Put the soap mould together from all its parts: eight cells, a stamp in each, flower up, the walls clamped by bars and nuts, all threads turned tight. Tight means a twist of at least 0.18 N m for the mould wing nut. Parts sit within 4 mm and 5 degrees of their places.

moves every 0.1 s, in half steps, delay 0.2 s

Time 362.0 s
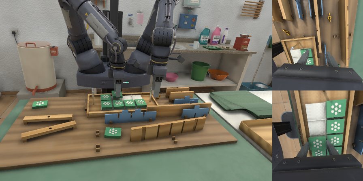C526 R484598438500600500521500402059e429486451 L527582413500600500501500400058e537482479

hold
hold
R499500502490500497500
R499504502482500497500
R499508504485500496500
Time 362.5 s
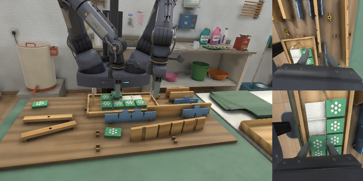C526 R484598437500600500521500402059e429485451 L527582412500600500501500400058e537482478

R500510503493500500500
R499510502
R499510502
R499508502e500510490
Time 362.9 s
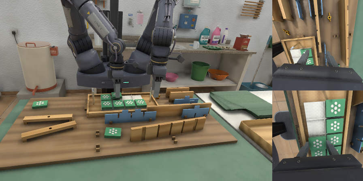C526 R484600438501600491521491403059e431484453 L527582412500600500501500400058e537482478

R499506502500500500510
R499502502500500500507
hold
hold
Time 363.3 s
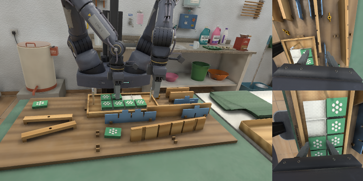C526 R484602437501600491521491403059e431485452 L527582412500600500501500400058e537482479

hold
hold
R499496502 L496500499
R499476502 L481504488
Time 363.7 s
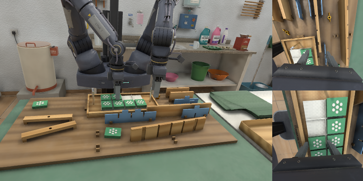C526 R484602437501600491521491403066e432485452 L527582412500600500501500400058e537482479

R492454501500504500500 L463508473
R462432494501518498500 L440514450
R428424486503534500504 L420520433e457546433
R398434479503546500500 L407526421e448558426
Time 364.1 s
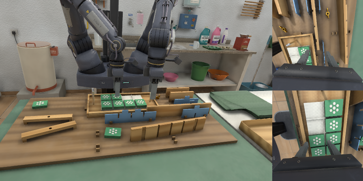C526 R483596437501600491519491402066e429483454 L522583408500600500501500400058e535483476

R382452477504554501500 L405530420e440566426
R371470476504560501500 L405534420e434576428
R369482475503564500500 L407538421e433586433
R372494475503562500500 L416542428e437592441
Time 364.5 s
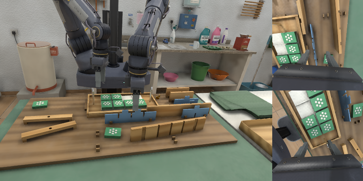C526 R461583433499600493485493401070e411477467 L503589392500600501501501400058e525494462

R369500475504562498500 L428548439e444596448
R370508473504562498500 L456548462e465572467
R370516473503562500500 L482544484
R373526476503562500500 L500530497
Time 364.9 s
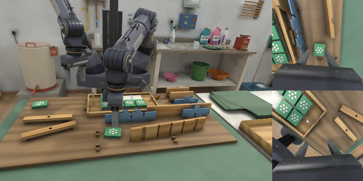C526 R431583427499600497439497421070e399475480 L486599378500600501501501400058e510516448

R378538477501560498500 L504518501
R389554478501554498500
R405566480501546498500
R437566488500530500500
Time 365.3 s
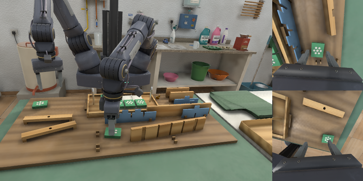C526 R409589422499600499414499449070e396476479 L486604377500600500501500400058e509518447

R469554495500514500500
R493534500 L502498504
R499518502499502502500
R502506501
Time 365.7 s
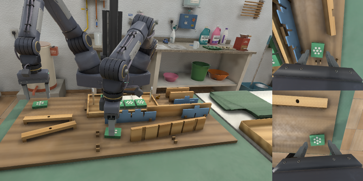C526 R397602420500600501406501466070e394481469 L486604377500600500501500400058e510518447

R503502502
hold
hold
R502500501
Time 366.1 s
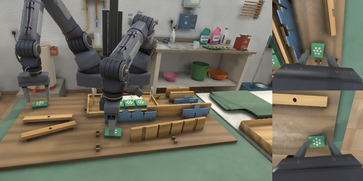C526 R397604420500600500406500467070e394482466 L486604377500600500501500400058e510518447

hold
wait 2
R502496504
L505498504
R503498502
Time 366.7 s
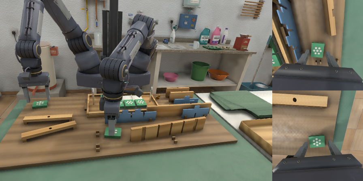C526 R397604419500600500406500466070e394482466 L486604377500600500501500400058e510518447

hold
hold
hold
L502508504
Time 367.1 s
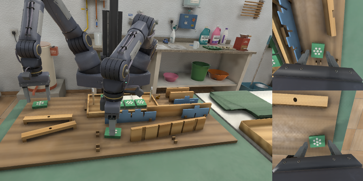C526 R397604420500600500406500466070e394482466 L486604377500600500501500400058e510518447

L505516504
L505522504
L503516502
L500512503
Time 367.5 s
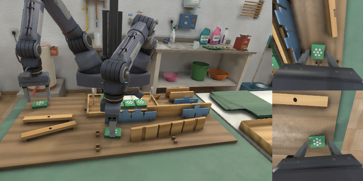C526 R397604420500600500406500466070e394482466 L487606377500600500501500400058e510518447

L500506503500500500460
L500502503500500500460
L502498501500500500460
L502498501500500500460
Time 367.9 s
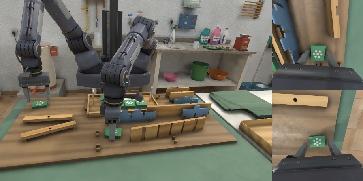C526 R397604420500600500406500466070e394482466 L486609377500600500501500400056e510520446

L500494503500500500490
L502474504498500499490
L504448508498504499490
L513422532500518500500
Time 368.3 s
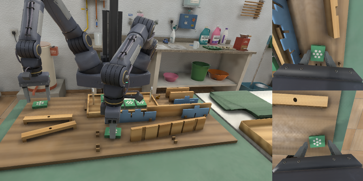C526 R397604420500600500406500466070e394482466 L486608377500600501501501400047e510520446

L524414565502538501500
L536426599500558500500
L542454621500570500500
L547478635502578501500
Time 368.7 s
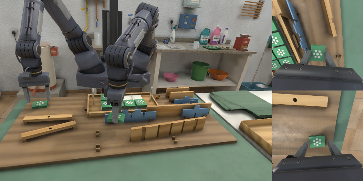C526 R397604420500600500406500466070e394482466 L490593385500600500483500401047e514507452

L549490639503580500500e578430576
L549504636503580500500
L549512636503580500500
L550522634502580501500
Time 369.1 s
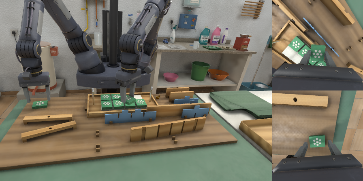C526 R398604420500600500406500466070e394482466 L499589412500600499435500424047e528488468

L546530626500574500500
L536534596500556500500
L522534564501536498500
L510524530503518500500
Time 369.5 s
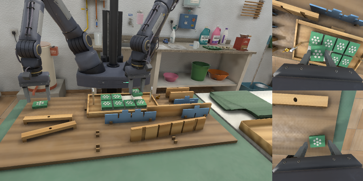C526 R398604420500600500406500466070e394482466 L509594438500600499405500468047e540480482

L504512511
R500498503 L500504503
hold
hold
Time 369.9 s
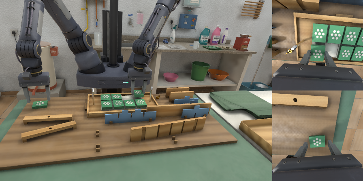C526 R398604419500600500406500466070e394482466 L511599443500600500402500480047e542480483

hold
R502506504 L500508500
R502514504 L501516498
R502518504 L501518498
R500514503 L502514501
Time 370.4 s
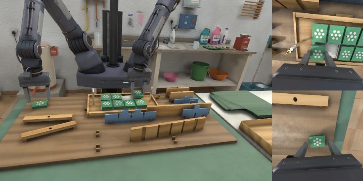C526 R398605420500600500406500466070e394482466 L510600443500600500402500480047e542481482

R500508503 L500510503
R500504503500500500460 L500506503498500499510
R500502503500500500460 L502502501498500499507
R500500503500500500460
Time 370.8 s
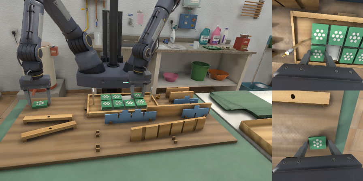C526 R398608420500600500406500466070e394483464 L510603443500600500402500480047e541482479

hold
R502498501500500500460
R502498501498500499490
R502494501498500499490 L502496501
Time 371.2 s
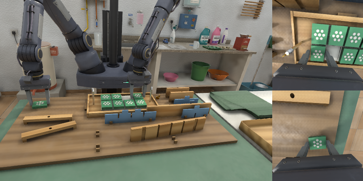C526 R398608420500600500406500466059e394484463 L510603443500600500402500480054e540482479

R500474503500500500490 L503478500500502500500
R505450504500498500500 L506454492500508500500
R525424506500490500500 L518434466500526500500
R550410513500480500500 L533424435500546500470
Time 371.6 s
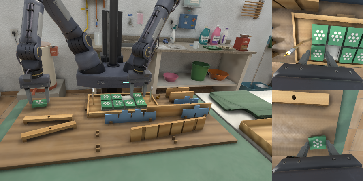C526 R398603420500600500406500466059e394481467 L511599442500600500402500482054e542481482

R583418519500466500500 L549438407500564500500
R609436524500456500500 L557458393502574501500
R627452527502448501500 L561476381500582500500
R633464529502446501500 L562486379500582500500
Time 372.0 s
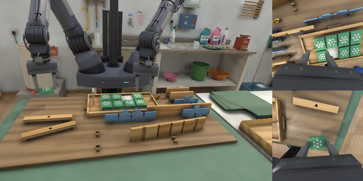C526 R410589423500600499413500451059e396476477 L518587428500600500401500515054e547481484

R632474531501446498500 L560498382498582499500
R632480531501446498500 L560504382498582499500
R632488531501444498500 L559514387498582499500
R633494529500444500500 L554522393498576499500
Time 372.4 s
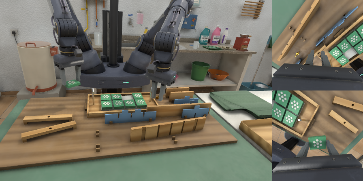C526 R440581429500600500442500419059e401475477 L532585400500600501431499572024e554496468

R633502529500446497500 L540530420498558499500
R636508531500446497500 L527530447498538499500
R632516531501446498500 L511522476497518500500
R629526531500446500500 L503512492
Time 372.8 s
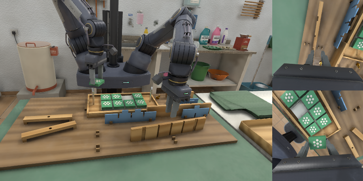C526 R467582434500600500478500403059e412477466 L541591382500600501466499594024e555511456

R620542527498450499500
R607556524500456497500 L499500502498500499500
R572562516500470497500
R537554507498484499500
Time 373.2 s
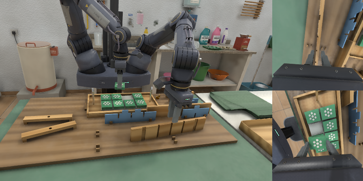C526 R493590440500600500514500401059e432484454 L541592381500600500469500595024e555513456

R512536501 L498498503
R502516501
hold
hold
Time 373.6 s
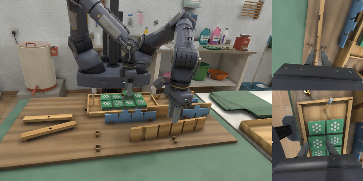C526 R498598441500600499521500402059e439488450 L541592381500600500469500595024e555513456

hold
hold
hold
R496500499 L494498501
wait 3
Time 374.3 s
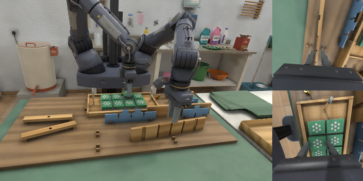C526 R497598440500600499521499402059e439488450 L541592381500600500469500595024e555513456

R496502502491500498500
R496506502484500498500 L499500502
R496508502487500498500 L496512502e503514492
R497508500 L494526501e503520490
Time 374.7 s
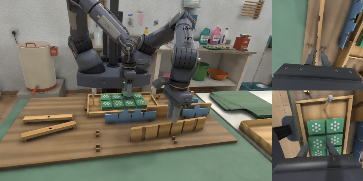C526 R497598440500600498520498402059e439487451 L541592381500600500469500595024e555513456

R498510499 L494532501e503522490
R500512500 L497528500e503518492
R499508502 L499518502e500512493
R498504503500500500510 L499512502500500500476
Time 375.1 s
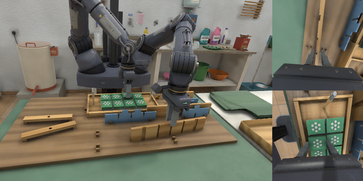C526 R497601440501600492520492402059e441487452 L540598381500600500469500595024e555516454

R498502503500500500507 L498504503
hold
hold
hold
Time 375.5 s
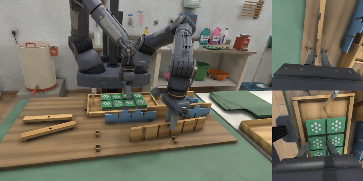C526 R497602440501600492520492402065e442487452 L540600381500600500469500595024e555517454

hold
R497494500 L499494502
R492478497 L498476503
R482458487 L493454510
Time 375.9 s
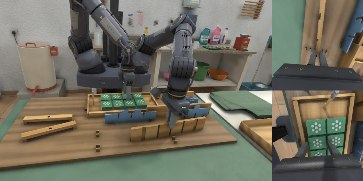C526 R497602440501600492520492402066e442487452 L540600381500600500469500595012e555517454

R453442465 L473434533498502499500
R424438441503500500460 L452428561500504500500
R402446427504500501460 L434432583500504500500
R396452418504500501460 L424438596500504500500
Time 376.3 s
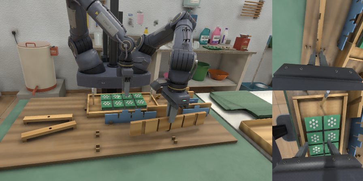C526 R493595437501600492520492402066e434484454 L538592383500600500469500595012e555511457

R395462420503500502500 L421448600501504498500
R395468417503500502460 L421456603503504500500
R392472415504500501473 L417462608502506501500
R392476415504500501500 L416468610
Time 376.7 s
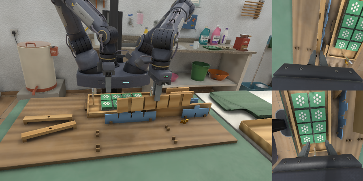C526 R470584419501600495521495402037e413482457 L522579404501600499473501596012e553492472

R392482417503500502500 L415474608502504501500
R398490419503500502500 L415482608502506501500e484468538
R419504438 L413496610502506501500e483476530
R448514459502500501500 L419512606
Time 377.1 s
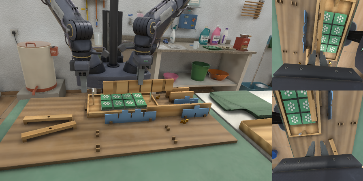C526 R451580404501600498521498402018e405484457 L508574422500600499475501597012e551485481

R476510482 L434540588500504500500
R492504494 L450562567
L471570539502502501500
L490558517
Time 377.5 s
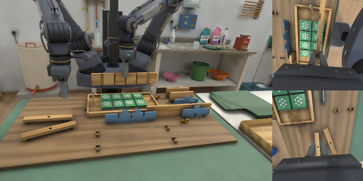C526 R438582394500600500521500402018e402487453 L490579445501600499479501598012e545481484

L499538504
L500516503
hold
hold
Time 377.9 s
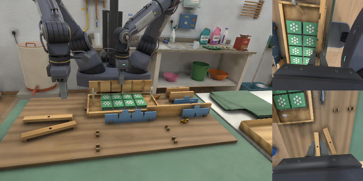C526 R438582394500600500521500402018e402487453 L488589448500600500479500598012e543483479

L502498501
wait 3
R502498504
L502498501
R503498502
hold
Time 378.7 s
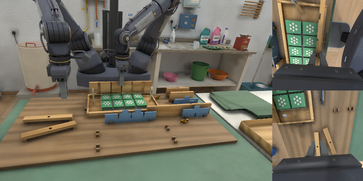C526 R438582394500600500520500402018e402487453 L488589448500600500479500598012e542483478

hold
hold
L499500504
L498502506
L498506506
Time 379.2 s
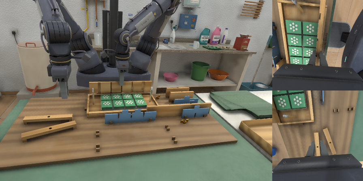C526 R439582394500600500521500402018e402487453 L488590448500600500479500598012e542483478

L499508504
L502510501
L501510498
L501510498
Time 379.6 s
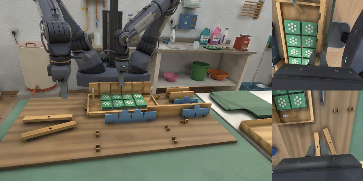C526 R439582394500600500521500402018e402487453 L488591448500600500479500598012e542483478

L500510500
L500510503
L500510503
L500510503
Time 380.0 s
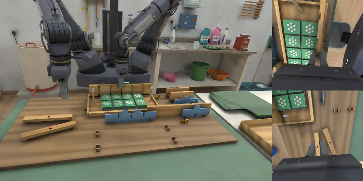C526 R439582394500600500521500402018e402487453 L488594448500600500479500598012e541484476

L502512501
L502510501
hold
L500500503
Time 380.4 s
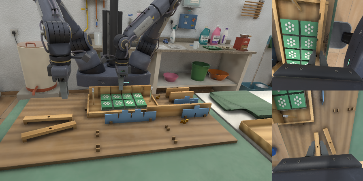C526 R439582394500600500521500402018e402487453 L488596448500600500479500598012e540485475

R500498503
hold
L500500503500500500510
L500500503500500500508
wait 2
L502496501
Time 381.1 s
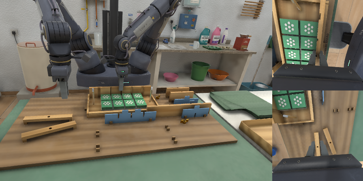C526 R439582394500600500521500402018e402487453 L488596448500600500479500598022e540486474

L502480501
L506462499
L524450491
L548448479500500500504
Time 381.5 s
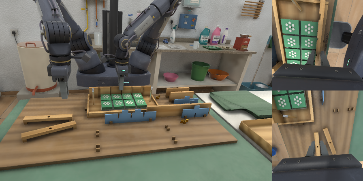C526 R439582394500600500521500402018e402487453 L488594448500600500479500598020e541485475

L579458464
L599472454
L613486449
L613492449
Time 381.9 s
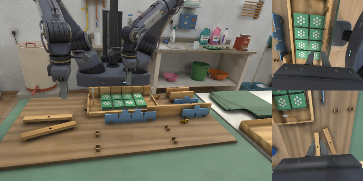C526 R439582394500600500521500402018e402487453 L503584441500600500479500598024e551482485

L614498447
L611502448
L614508447
L611512448
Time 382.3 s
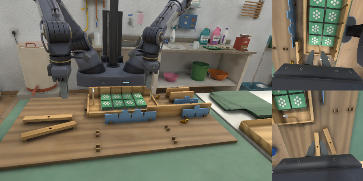C526 R439582394500600500521500402018e402487453 L523584431500600500479500598024e557484488

L610518449
L603522452e537538477
L576524464e531534478
L547524480
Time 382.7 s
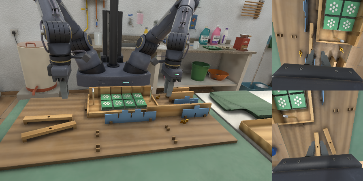C526 R439582394500600500521500402018e402487454 L545587420499600500479500598024e564489486

L522520491
L506514499
L500506500
L499502502
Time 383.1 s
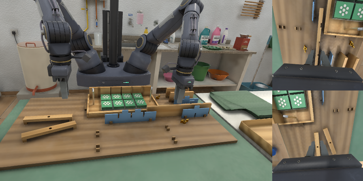C526 R439582394500600500521500402018e402487453 L554592416500600500479500598024e569494483

hold
L499500502
hold
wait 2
L499514502
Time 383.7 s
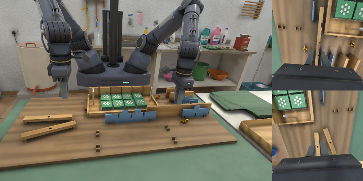C526 R439582394500600500521500402018e402487453 L554592415500600500479500598024e569495482

L499528502
L499534502
L499526502
L499518502
L499512502500502500476
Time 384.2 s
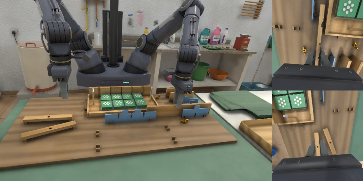C526 R439582394500600500521500402018e402487453 L554597415500600500479500598024e570496480

hold
hold
L500498503
L500494503
